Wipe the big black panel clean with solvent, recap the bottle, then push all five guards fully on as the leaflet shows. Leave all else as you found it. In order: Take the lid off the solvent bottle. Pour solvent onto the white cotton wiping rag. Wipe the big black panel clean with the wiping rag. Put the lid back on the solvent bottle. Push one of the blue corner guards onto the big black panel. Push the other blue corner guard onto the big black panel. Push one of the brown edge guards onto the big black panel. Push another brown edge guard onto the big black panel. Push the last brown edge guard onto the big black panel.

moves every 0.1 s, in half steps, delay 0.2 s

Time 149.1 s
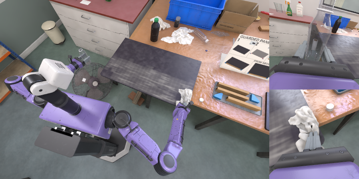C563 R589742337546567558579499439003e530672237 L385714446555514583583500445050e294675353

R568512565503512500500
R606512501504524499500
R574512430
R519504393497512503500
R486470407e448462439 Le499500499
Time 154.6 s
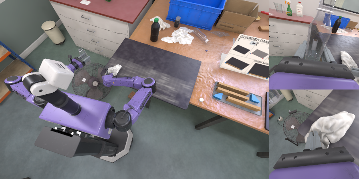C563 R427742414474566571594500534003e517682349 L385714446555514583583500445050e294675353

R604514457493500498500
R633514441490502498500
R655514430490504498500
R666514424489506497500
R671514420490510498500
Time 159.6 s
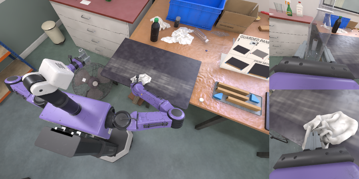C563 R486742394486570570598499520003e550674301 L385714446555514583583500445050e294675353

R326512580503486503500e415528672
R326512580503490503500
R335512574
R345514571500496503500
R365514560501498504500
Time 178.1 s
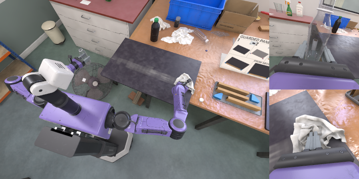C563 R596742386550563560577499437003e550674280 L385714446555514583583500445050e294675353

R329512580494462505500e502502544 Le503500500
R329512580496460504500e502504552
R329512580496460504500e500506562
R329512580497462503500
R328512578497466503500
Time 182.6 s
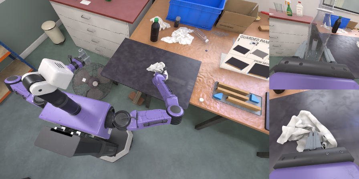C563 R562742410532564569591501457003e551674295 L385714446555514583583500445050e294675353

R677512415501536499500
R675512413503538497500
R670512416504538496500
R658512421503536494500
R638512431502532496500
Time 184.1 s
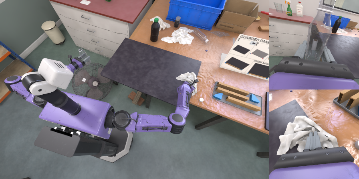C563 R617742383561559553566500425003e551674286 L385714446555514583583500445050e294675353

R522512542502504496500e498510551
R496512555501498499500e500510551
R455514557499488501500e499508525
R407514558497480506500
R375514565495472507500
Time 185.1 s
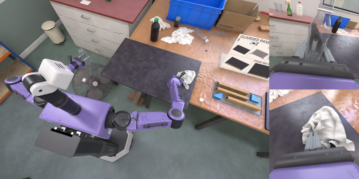C563 R588742405547561564581499442003e551674295 L385714446555514583583500445050e294675353

R331512581496468504500
R331512581496470504500e485506570
R331512581496470504500
R329512583496470504500
R328512581497470503500
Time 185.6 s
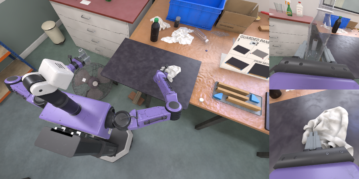C563 R552742422531563571592499461003e548674307 L385714446555514583583500445050e294675353

R328512581499472501500
R329512580500472503500
R329512580501474501500
R329512580501474501500
R328512581503474500500
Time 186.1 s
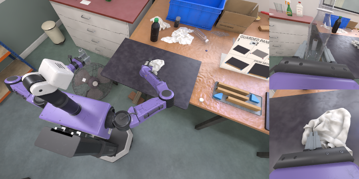C563 R521743437517563576598499478003e542675323 L385714446555514583583500445050e294675353

R328512578504474502500
R328512578504474502500e407532588
R328514578507474502500
R326514580507474502500
R328514578510474502500
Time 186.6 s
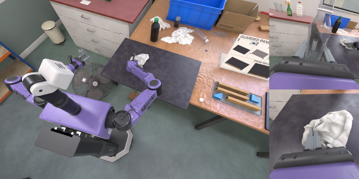C563 R482743456502560580600499498003e522679346 L385714446555514583583500445050e294675353

R335514574508474503500
R347514569508476503500
R367514559506480503500
R393514543504484502500
R452514501499492501500
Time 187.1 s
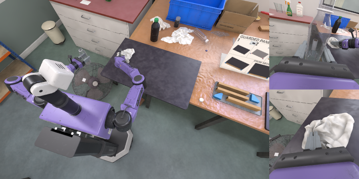C563 R449743471488554584599499515003e497685358 L385714446555514583583501445050e294675353

R511516455493500501500
R564516412487508501500
R592516387483514499500
R598514384480514499500
R584514399482514498500
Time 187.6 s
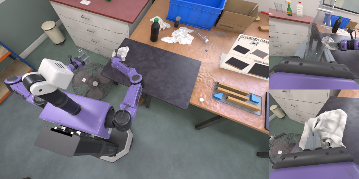C563 R447742465486554583599500516003e499684357 L385714446555514583583500445050e294675353

R556514433
hold
R510514488
hold
hold
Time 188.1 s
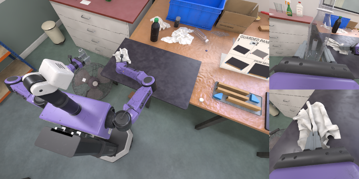C563 R460742449493560580600500510003e518678349 L385714446555514583583500445050e294675353

hold
B504500500
B515500500
B531500500
R507514507496500501500 B547500500
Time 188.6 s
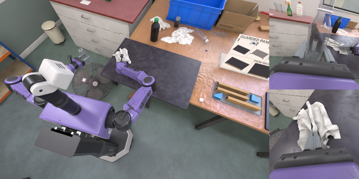C563 R460742450493560579600499509003e519678351 L385713447555513583583501445050e294675355

B557500500
B561500500
B558500500
B549500500
B535500500
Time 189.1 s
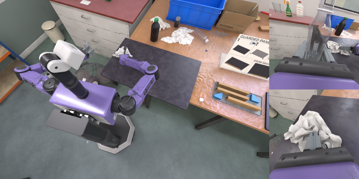C563 R468742476492561579600500510003e526678376 L392714474555514583583500445050e301675380

B518500500
hold
hold
hold
hold
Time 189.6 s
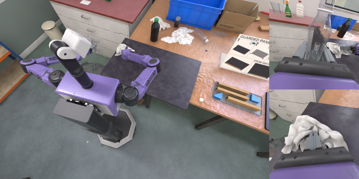C563 R470742485492561579600500510003e528678385 L395714482555514583583500445050e304675389

hold
hold
hold
R508498517501500501500
R514498533501502501500
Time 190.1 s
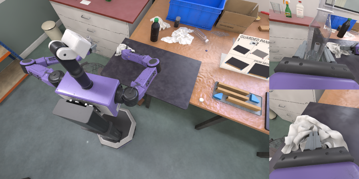C563 R470742485492561579600500510003e528678385 L395714482555514583583500445050e304675389

R517496539
R513498532503502500540
R508496515503502500540
R503498506501502499540
R500498500500500500520
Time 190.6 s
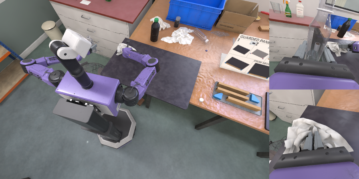C563 R473742491493560580600500509025e526679386 L395714483555514583583500445050e304675389

hold
hold
hold
hold
R501492499
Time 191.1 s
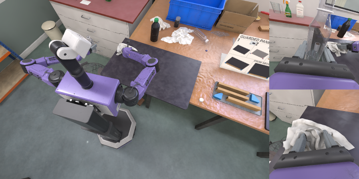C563 R473742491493560580600500509060e526679387 L395714483555514583583500445050e304675389

R500460494
R502422487
R505396482
R511392474500502500500
R530406462497508503500
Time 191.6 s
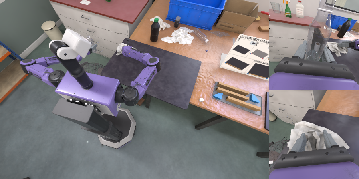C563 R473732490493559580600500509060e529673385 L395714483555514583583500445050e304675389

R552426444494518508500
R587458423489530515500
R614484402486540521500
R634504389485546522500
R642510382483548523500
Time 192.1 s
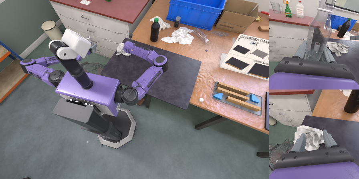C563 R483718479499562579600505497060e537664378 L395714483555514583583500445050e304675389

R643514381482548522500
R642514379482548522500
R640514378482548522500
R640514378483550523500
R640516378483550523500
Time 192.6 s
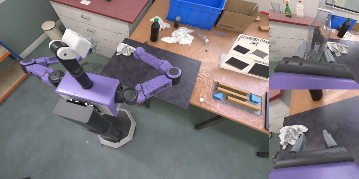C563 R512719455513571569591519463060e554663355 L395714483555514583583500445050e304675389

R640516378482550522500
R637514378480548523500
R637514378480548523500
R637514378483548523500
R637514378483548523500
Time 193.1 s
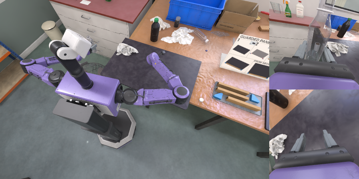C563 R542722429522582553568526432060e561668325 L395714483555514583583500445050e304675389

R637514378483548523500
R636514376483548523500e474526418
R636514376482550522500
R636512376482550522500 L506500497
R636512376482550522500 L533502480500506500500
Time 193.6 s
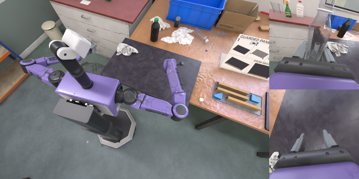C563 R573725401522591534532526409060e556677299 L395714482555514583583500445050e304675389

R636512376483548523500 L566504462500514500500
R636512376483548523500 L590508445500520500500
R636510376482548522500 L599508440500522500500
R633510376482548522500 L599508440500522500500
R632510377482548522500 L600508441500522500500
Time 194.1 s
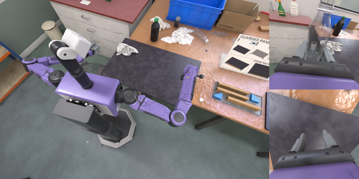C563 R602727375515598516495517402060e553678293 L408715475562514577578501437050e306676394

R626512383482548522500 L598508441500522500500
R616516392483546520500 L601508438500522500500
R590528415487536515500 L599508440500520500500
R564540439491522508500 L596510442499520501500
R534542466494510503500 L580514451499518501500
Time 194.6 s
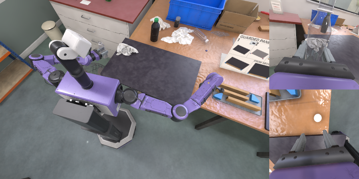C563 R627730352501600502461502408060e557674303 L429717462573514567567501426050e314677404

R516534485 L561518460500516500500
R503520494499502499500 L538524473e526524520
L522524485
L507528493
L503528497
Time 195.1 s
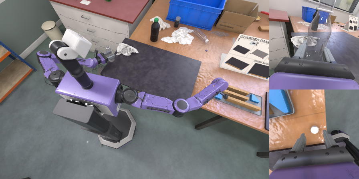C563 R631737348500600500457500410060e559674307 L442721455579514559560501420050e322681412

L500526500
L500522500
L500514500
L499510499
hold
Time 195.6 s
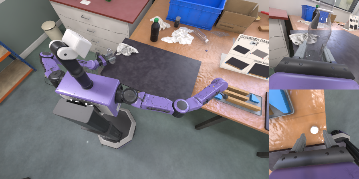C563 R631737348500600500457500410060e559674307 L442726454579514559560501420050e323683412

hold
hold
R499520499
R499540499
R497552497
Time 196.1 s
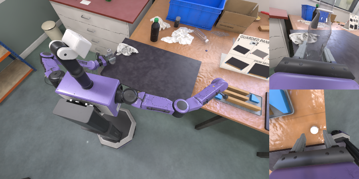C563 R631737348500600500457500410060e559674307 L442727454579514559560500420050e323684412

R499548499
R499538499
R500530500 L500500500
R500522500
R500516500
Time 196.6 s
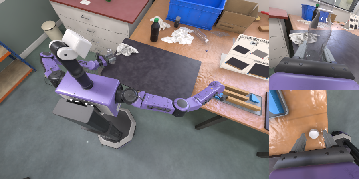C563 R631747347500600500457500410060e559675308 L442727454579514559560501420050e323684412

hold
R500504500500500500460
R500500500500500500460
R500500500500500500460
R500500500500500500490
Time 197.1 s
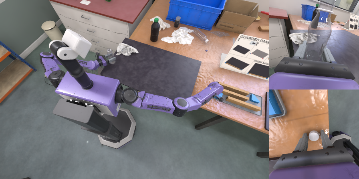C563 R631749347500600500457500410032e559675309 L442727454579514559560501420050e323683412

R500500500500500500490
R500500500500500500490
R500492500
R500458500
R499418501
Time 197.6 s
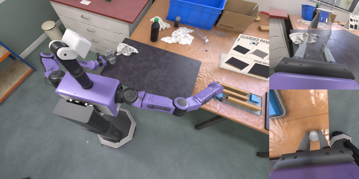C563 R631749347500600500457500410031e559675309 L442727454579514559560501420050e323683412

R490392507
R475392512500494500500
R443406530500464500500e489498458
R410424547499430501500e484500453
R375442565499400501500e483500451
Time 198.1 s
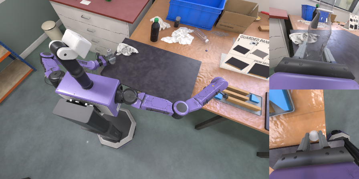C563 R628730349501600500461501408031e557675303 L442727454579514559560501420050e323684412

R353456577499388501500e484500458
R340464583500384503500
R336466584500382503500
R336466584500382503500
R336466584500382503500
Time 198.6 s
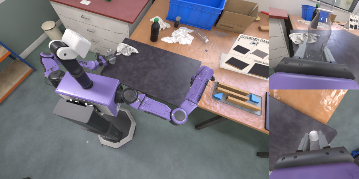C563 R598719365501600500537500407031e554675294 L442727454579514559560500420050e323683412

R336468584500382503500
R335468586500382503500
R335468586499382501500
R336466584499382501500
R336466584499382501500
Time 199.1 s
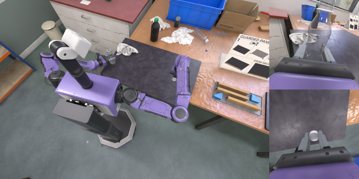C563 R564712383501600500595499468031e557673301 L442727454579514559560500420050e323683412

R336466584500382503500
R336466584500382503500e515470627
R336466584500380503500e505472642
R336468584500380503500
R336468584500382503500
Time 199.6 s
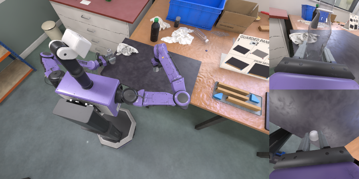C563 R530705401501600500586499551031e561667325 L442727454579514559560501420050e323684412

R336468584500382503500
R336466584501382501500
R335468583501382501500
R335466586501382501500e407460644
R336468584500382503500
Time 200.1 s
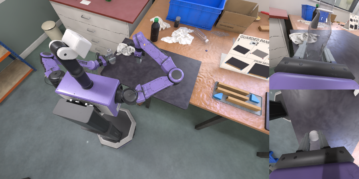C563 R499699417501600500525500597031e555660352 L442727454579514559560500420050e323684412

R335468586500382503500
R336468584501382501500
R336468584501382501500
R340468583501382501500
R348474576501386501500
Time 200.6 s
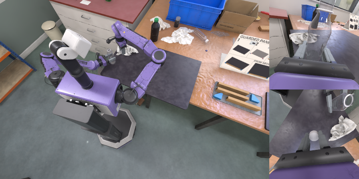C563 R462691436501600499436501577031e525648383 L442727454579514559560500420050e323683412

R375490562501408501500
R407506547501436501500
R449518527501466501500
R477520513
R496516504
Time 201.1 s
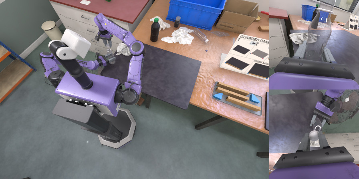C563 R437689449501600499403501526031e497645392 L442727454579514559560500420050e323683412

hold
hold
hold
hold
hold
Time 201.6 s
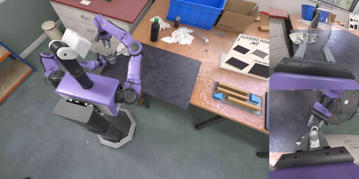C563 R437691449500600500403500524031e497646393 L442727454579514559560500420050e323683412

hold
hold
hold
R500518500
R501534499
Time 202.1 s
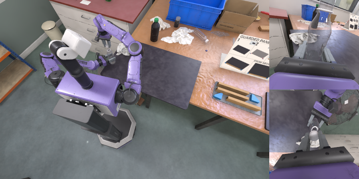C563 R437691449500600499403500524031e497646393 L442727454579514559560501420050e323683412

R501542499
R503536500
R500528500
R500522500
R500516500
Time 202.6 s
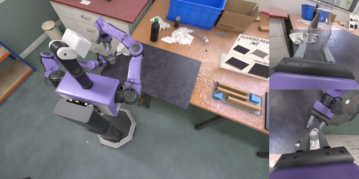C563 R437698449500600499403500524031e499649393 L442727454579514559560501420050e323683412

R500510500500508500500
R500504500500546500500e503514503
R500502500501590499500
R499500499501624499500
R499500499503638500500
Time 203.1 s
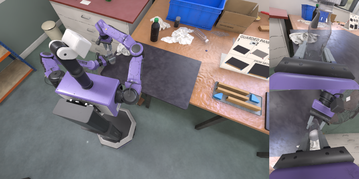C563 R437700449500600500410500545031e499652394 L442727454579514559560501420050e323684412

R499500499501640501500
R500502500501640501500
R500502500500640500500
R500502500500642500500e500524506
R499500499499642501500
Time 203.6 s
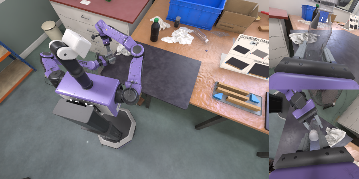C563 R437700450500600500481500598031e500654395 L442727454579514559560500420050e323684412

R499500499499642501500
R499500499499640501500
R499500499500640500500
R499500499500640500500
R499500499499642501500
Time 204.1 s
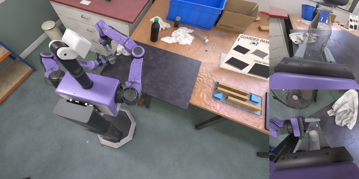C563 R437701450500600501582500558031e500659396 L442727454579514559560500420050e323684412

R500500500499642501500e496528504
R501500499499642501500
R501500499499642501500 L501500499501500501500
R501500499499640501500
R500500500497632500500 L500500500
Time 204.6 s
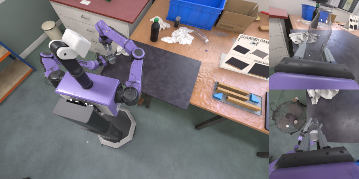C563 R437701450500600501591501458031e499665397 L442727454579514559560500420050e323683412

R499500499499620499500
R499500499499604499500
R500500497499588499500
R501500499497572500500
R501500499497560500500
